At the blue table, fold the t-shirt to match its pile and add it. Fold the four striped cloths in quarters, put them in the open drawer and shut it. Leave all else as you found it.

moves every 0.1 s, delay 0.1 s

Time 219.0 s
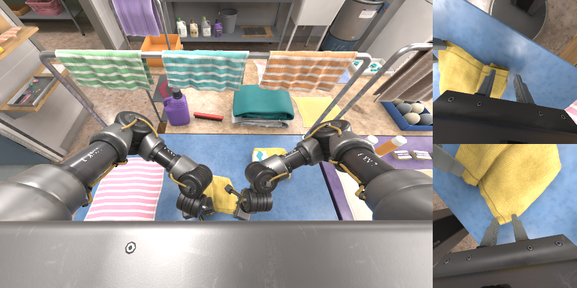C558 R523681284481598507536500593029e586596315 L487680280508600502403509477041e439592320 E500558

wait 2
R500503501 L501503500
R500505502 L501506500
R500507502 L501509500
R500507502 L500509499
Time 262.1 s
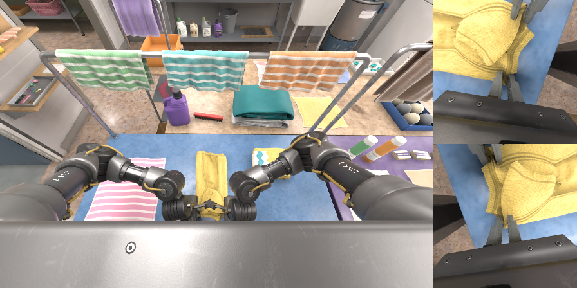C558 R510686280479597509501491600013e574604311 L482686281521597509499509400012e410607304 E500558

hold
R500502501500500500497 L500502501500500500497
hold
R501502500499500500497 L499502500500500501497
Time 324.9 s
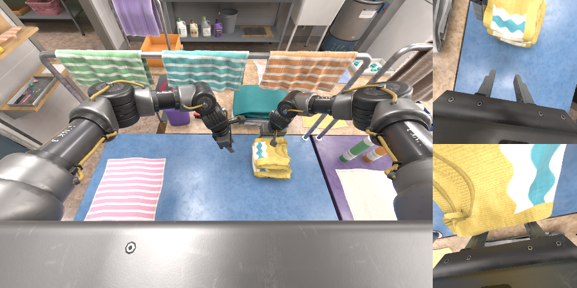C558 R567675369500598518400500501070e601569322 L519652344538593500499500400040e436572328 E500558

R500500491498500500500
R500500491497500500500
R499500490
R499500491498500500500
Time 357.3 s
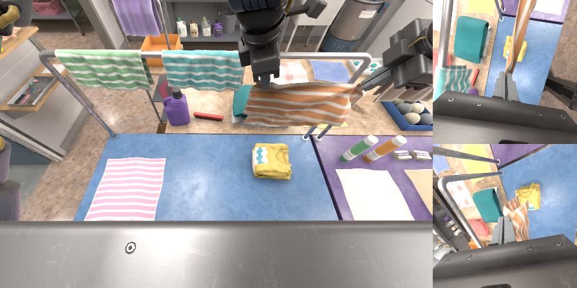C558 R592562333500593538490538408002e641497271 L531562334531593520499521402002e449494317 E500558

hold
hold
hold
hold
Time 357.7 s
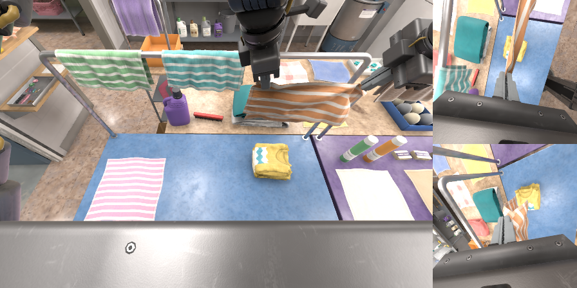C558 R592562333500593538490538408002e641497271 L531562334531593520499521402002e449494317 E500558

hold
hold
hold
hold
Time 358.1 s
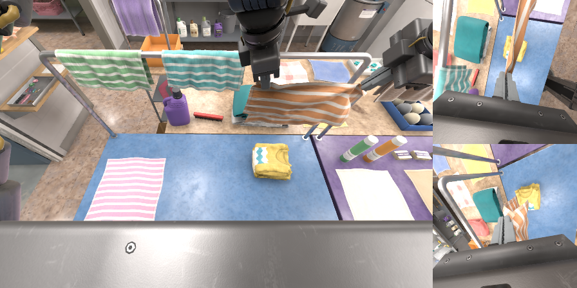C558 R592562333500593538490538408002e641497271 L532562334531593520499521402002e449494317 E500558

hold
hold
hold
hold
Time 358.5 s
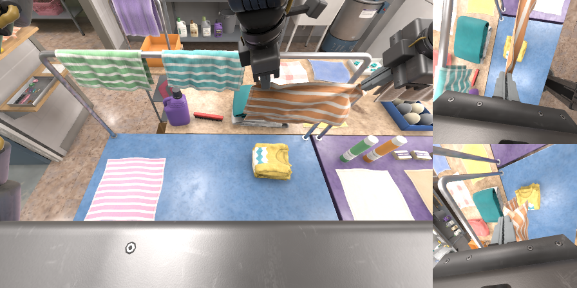C558 R592562333500593538490538408002e641497271 L532562334531593520499521402002e449494317 E500558

hold
hold
hold
hold
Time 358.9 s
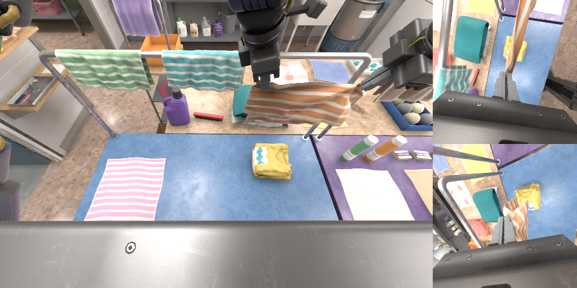C558 R592562333500593538490538408002e641497271 L532562334531593520499521402002e449494317 E500558

hold
hold
hold
hold
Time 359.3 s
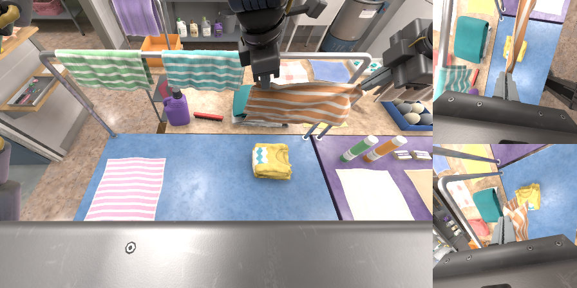C558 R592562333500593538490538408002e641497271 L532562334531593520499521402002e449494317 E500558

hold
hold
R498507500499501500500 L498507500500501500500
R496514500498502501500 L496514500500502500500
R495519500497502501500 L494519501500502500500
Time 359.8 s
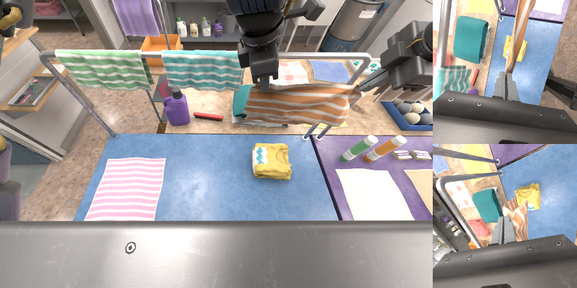C558 R592564334501593537489537408002e641497272 L531564334531593519498521402002e449494318 E500558

R494520499497502501500 L494520502500503500500
R493521499497503501500e497503510 L493522502501503501500
R493522498497503502500e496503511 L493522501501503501500
R493523497496503502500 L493523501501503501500
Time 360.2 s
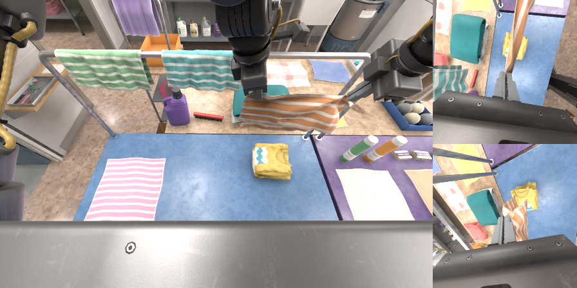C558 R590572333500594533485533407002e640498276 L529572335531593519494522403002e447499320 E500558

R492524496496503502500 L493524502501504501500
R492525496496504502500 L492526503501504501500
R491526496495504502500 L491527504500504500500
R490527496495504502500 L490527504500505500500
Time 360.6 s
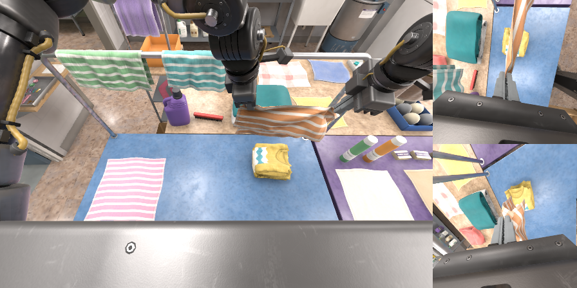C558 R586583332499596527480527406002e638501282 L526583336531593518488523403002e445506324 E500558

R489527495495504502500 L490526505501505501500e493515506
R488527494495504503500 L490527505501505501500e494514505
R489526493495504503500 L490526505501505501500
R488525492495504503500e492508516 L490525505501505501500
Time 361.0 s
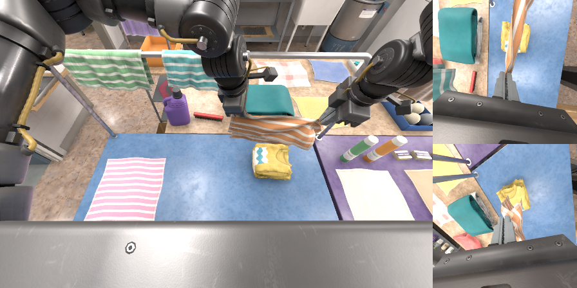C558 R582594330497598520474519405002e636505289 L522594338531593517481523405002e442512327 E500558

R487525492495505502500 L490525506501505501500
R485524492495507503500 L489525507502507501500
R484523490495509503500e493517517 L488524508504510502500
R483522488495511503500e493520518 L488522508505512502500
